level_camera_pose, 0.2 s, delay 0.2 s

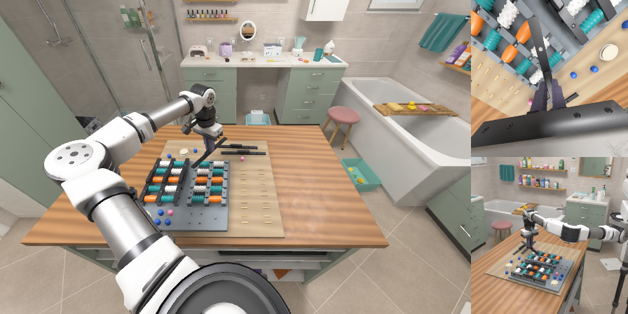R -105 470 534, 0 100 1, -84 0 54, 11. Base. Camera 590, 0 70 71, 100 0 0
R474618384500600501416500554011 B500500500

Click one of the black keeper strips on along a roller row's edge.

R462618364500600500401500515000
